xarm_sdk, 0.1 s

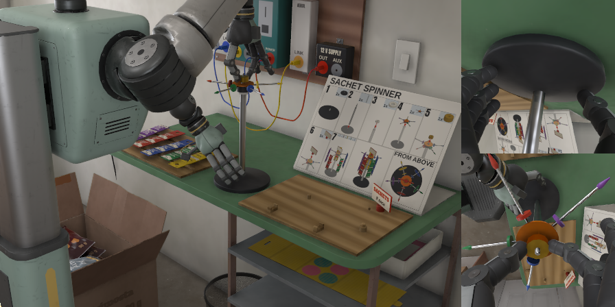R 546 -4 313, 0 -2 -100, 100 -5 0, 22, tips 0 -21 145, 23 78 145, 0 18 146, -23 85 143. L 528 11 37, 37 -49 -79, 71 70 -11, 95, tips 0 57 145, 23 -55 147, 0 -55 147, -23 -55 147. Base. Camera -553 -1020 682, 67 65 -37, 70 -72 0
right.set_servo_cartesian([546.3, -3.8, 312.7, 179.8, 1.2, 87.0])
right.set_gripper_position(146)
right.move_thumb(0.0, -21.1, 144.6)
right.move_index(23.0, 78.2, 145.1)
right.move_middle(0.0, 18.4, 146.0)
right.move_ring(-23.0, 84.5, 142.8)
left.set_servo_cartesian([528.1, 11.2, 37.1, -172.4, 37.5, 139.3])
left.set_gripper_position(639)
left.move_thumb(0.0, 57.2, 145.1)
left.move_index(23.0, -55.2, 146.5)
left.move_middle(0.0, -55.3, 147.1)
left.move_ring(-23.0, -55.3, 147.1)
base.move(0.0, 0.0, 0.0)

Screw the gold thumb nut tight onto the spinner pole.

right.set_servo_cartesian([546.7, -3.1, 313.0, 179.8, 1.3, 90.0])
right.set_gripper_position(54)
right.move_thumb(0.0, -22.1, 144.6)
right.move_index(23.0, 78.6, 144.4)
right.move_middle(0.0, 17.4, 146.0)
right.move_ring(-23.0, 85.5, 142.8)
left.set_servo_cartesian([525.8, 12.9, 29.4, -170.5, 36.6, 140.5])
left.set_gripper_position(645)
left.move_thumb(0.0, 57.4, 145.3)
left.move_index(23.0, -54.9, 146.6)
left.move_middle(0.0, -55.6, 147.0)
left.move_ring(-23.0, -55.6, 147.0)
base.move(-0.1, 0.2, 0.0)
